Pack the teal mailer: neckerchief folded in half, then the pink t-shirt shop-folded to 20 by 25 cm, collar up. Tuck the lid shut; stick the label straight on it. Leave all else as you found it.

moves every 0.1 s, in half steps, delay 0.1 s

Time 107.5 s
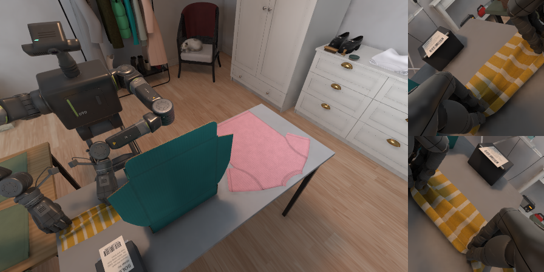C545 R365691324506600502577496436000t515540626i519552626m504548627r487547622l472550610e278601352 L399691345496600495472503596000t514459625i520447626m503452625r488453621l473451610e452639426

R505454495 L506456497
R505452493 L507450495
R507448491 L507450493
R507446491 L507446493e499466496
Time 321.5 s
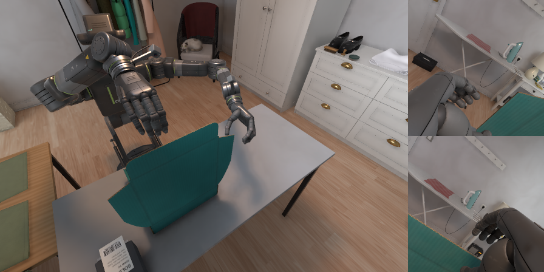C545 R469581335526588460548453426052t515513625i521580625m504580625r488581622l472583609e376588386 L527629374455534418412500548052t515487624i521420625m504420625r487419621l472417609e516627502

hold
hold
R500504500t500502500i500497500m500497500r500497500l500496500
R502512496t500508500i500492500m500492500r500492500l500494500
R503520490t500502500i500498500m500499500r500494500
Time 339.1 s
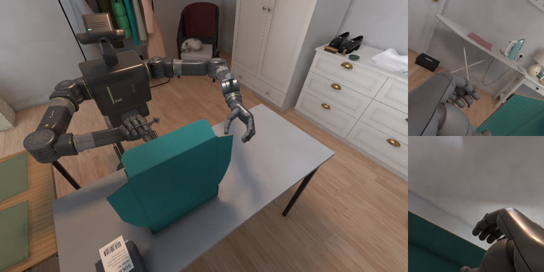C545 R453609354558498419489401495052t515513624i520580625m504580625r488581621l472583609e351632368 L526627374456539419412500548052t515487624i521420625m504420625r487419621l472417609e516625501

R464496485531492496500e462494495 L494490499502500496500
R460496481531492496500 L494490499
R457496476531492498500 L496492499504500499500
R455498474533492498500 L496490499504500499500
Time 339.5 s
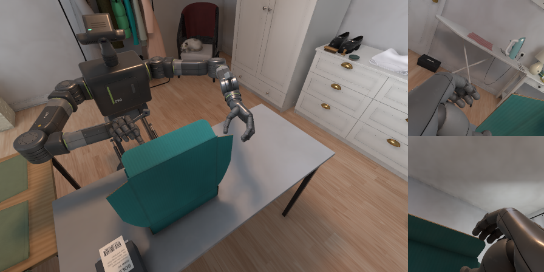C545 R446610351563513423488404474052t515513624i520580625m504580625r488581621l472583609e343631367 L525626373456541420412500548052t515487624i521420625m504420625r487419621l472417609e516624500

R453500474533492498500 L494490499504500497500
R455500472533490496500e441488503 L494490499504500497500
R455498470535490496500 L494490499504500497500
R458498468535490496500 L494490499504500499500
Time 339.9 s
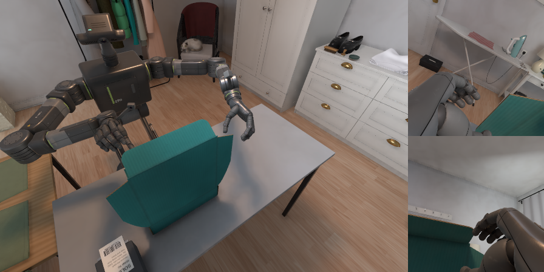C545 R438611346568528432489413452052t515513624i520580625m504580625r488581621l472583609e331629368 L525624373457545422412500548052t515487624i521420625m504420625r487419621l472417609e516623499

R461498471534490498500 L494492499504500499500
R465500471534492498500 L496492499504500499500
R469500472533492498500 L496490499504500497500
R474502470533490498500 L496490501
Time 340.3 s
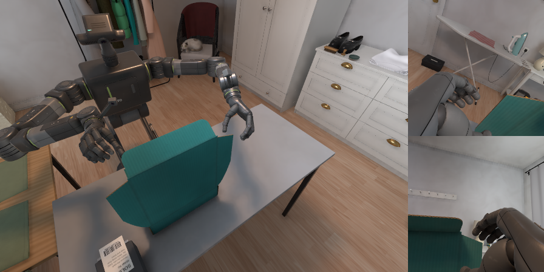C545 R431612340572542445491427432052t515513624i520580625m504580625r488581621l472583609e321628369 L524623373458548423412500548052t515487624i521420625m504420625r487419621l472417609e515621498

R478504469533490498500 L496490501502500496500
R480504465533492498500e471484508 L496492499504500499500
R484504464533492498500 L496490499504500499500
R487504460533492496500 L496492499504500499500
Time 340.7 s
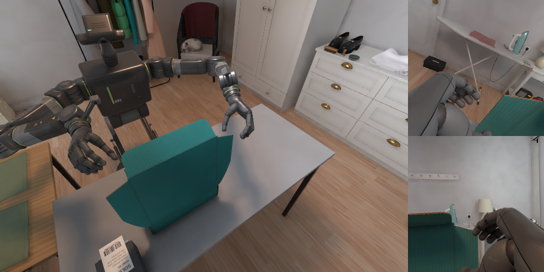C545 R427613334576552461495444417052t515513624i520580625m504580625r488581621l472583609e315625371 L524622373458550424412500548052t515487624i521420625m504420625r487419621l472417609e515620497

R491506461531492496500 L496492501504500497500
R493506461529492498500 L496492499
R497506461526492499500 L496492499502500498500
R497506461526492499500 L498492502502500498500
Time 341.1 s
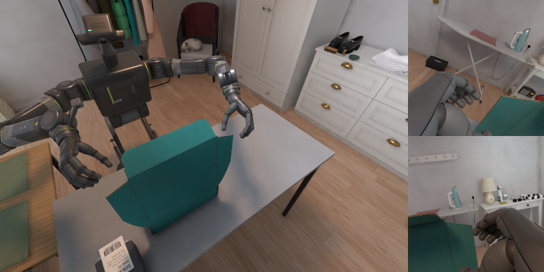C545 R426615326579557477499463407052t515513624i520580625m504580625r488581621l472583609e314624372 L523621372459553426412500548052t515487624i521420625m504420625r487419621l472417609e515619496

R499508464527492497500 L498492502504500499500
R499506462525494497500 L498492502
R501506464522494499500 L496492499502500498500
R502506468520494499500 L498494502502500498500
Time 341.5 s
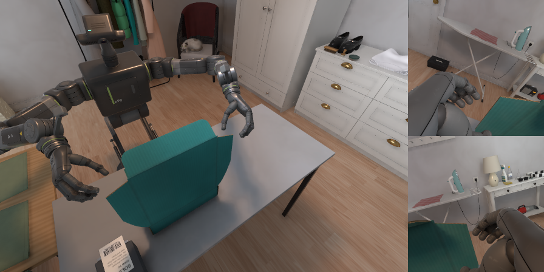C545 R426617319581558491504480402052t515513624i520580625m504580625r488581621l472583609e316623371 L523620372460555427412500548052t515487624i521420625m504420625r487419621l472417609e514618495

R502506470518496498500 L498494502502500498500
R502506472516496498500e521492495 L498494502502500498500
R501504474514496500500
R503502478512496500500 L496494501
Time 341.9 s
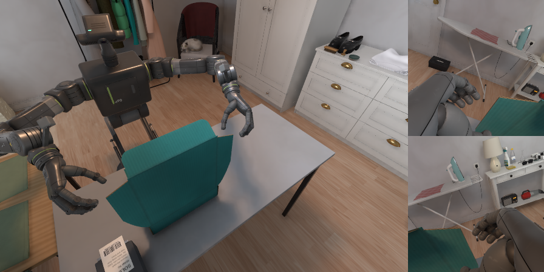C545 R426619313581558502507493401052t515513624i520580625m504580625r488581621l472583609e320622370 L523619372460556428412500548052t515487624i521420625m504420625r487419621l472417609e514617494

R502504482512498500500 L498498502502500498500
R502504486510498499500 L498496502
hold
R498498498 L498496502
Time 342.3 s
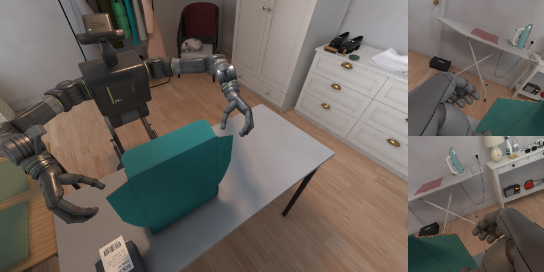C545 R427620309581557508510500400052t515513624i520580625m504580625r488581621l472583609e323622369 L523619372461558428412500548052t515487624i521420625m504420625r487419621l472417609e514617494

hold
hold
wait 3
R501498504 L501498504
hold
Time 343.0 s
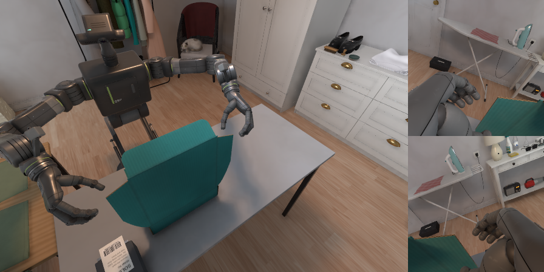C545 R427620309581557508509501400052t515513624i520580625m504580625r488581621l472583609e323622369 L523619372461558428412500548052t515487624i521420625m504420625r487419621l472417609e514617494

hold
R500498502
hold
hold
R506502503t500505500i501495500m500495500r500495500l500495500 L495502495t500495500i500505500m500505500r500505500l500506500
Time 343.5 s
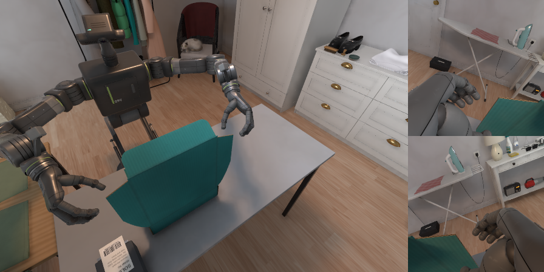C545 R427620309581557508509500400052t515513624i520580625m504580625r488581621l472583609e323622369 L523619372461558428412500548052t515487624i521420625m504420625r487419621l472417609e514617494

R514508504 L492508487
R524514503t500505500i500495500m500495500r500495500l500495500 L489516478i500505500m500505500r500505500l500506500
R528516502t500504500i500496500m500496500r500496500l500497500 L487518474t500496500i500503500m500504500r500504500
R532516502t500501500i500499500m500499500 L483520472t500496500i500503500m500501500
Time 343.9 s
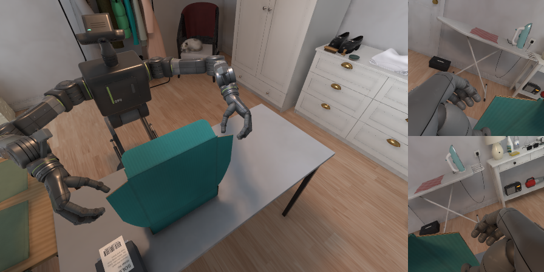C545 R432622309581558508510501400041t515518624i521575625m504574625r488576621l473577609e326623369 L521622368461558428412500548041t515482624i521426625m504426625r487424622l472424609e513618491

R534518504t500505500i500497500m500499500 L483520472t500499500i500501500m500501500
R534518504t500499500i499500500 L483520472t500496500i500503500m500502500
R530518504t500504500i500497500m500498500 L485520474t499500500i500499500m500501500e493504477
R524514503t499500500i500500501m500499500 L487516478i500499500e493500477
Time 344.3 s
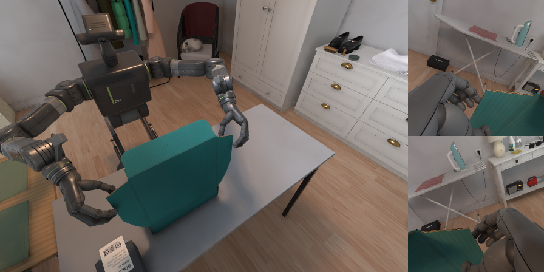C545 R438626310581558508510501400038t515520624i521573625m504573625r488574621l473576609e331624368 L518626362461558428412500548035t515478624i521428625m504427625r487426622l472424609e512619486

R518510504i501500500 L490510485t500501500i500499500e494500483
R510502503498500498500t500499500i500501500 L493504491
hold
R500498502
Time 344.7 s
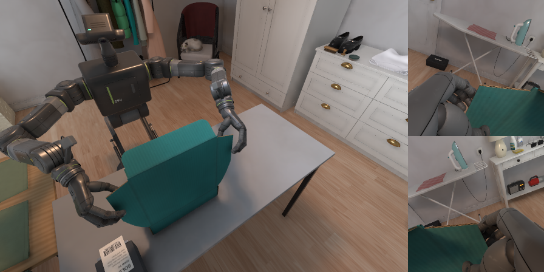C545 R441628310582557508510500400037t515521624i521573625m504572625r488574621l473576609e333625368 L517628360461558428412500548037t515479624i521427625m504427625r487426622l472424609e511619484

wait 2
Rt500504500i500495500m500495500r500496500l500495500 Lt500495500i500505500m500505500r500505500l500506500
R498498502
Rt500504500i500495500m500495500r500496500l500495500 Lt500495500i500505500m500505500r500505500l500505500
Rt500504500i500495500m500495500r500496500l500495500 Lt500496500i500505500m500505500r500505500l500505500
